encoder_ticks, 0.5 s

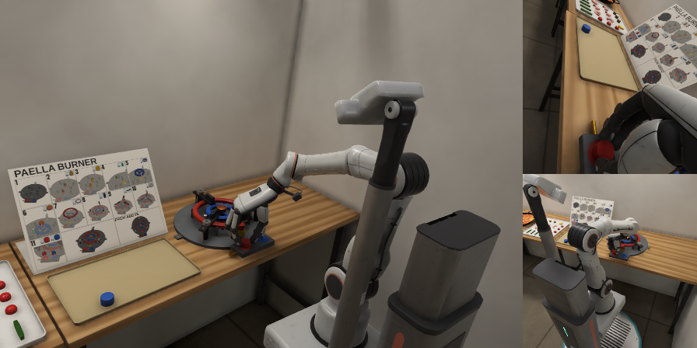R joints 4 -16 131 23 70 -109, 419 108 47, -2 1 -100, 42 91 0, 23, tips 21 46 175, 34 91 178, 8 89 176, -14 61 81, -31 59 73. Torso joints 301. Base. Camera -480 796 760, 72 -57 -39, -58 -81 12
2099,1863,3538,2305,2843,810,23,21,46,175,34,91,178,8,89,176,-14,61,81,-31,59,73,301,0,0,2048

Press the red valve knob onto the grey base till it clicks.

2098,1876,3553,2324,2817,797,7,27,91,154,30,65,168,8,69,168,-14,61,80,-30,59,73,301,0,0,2048
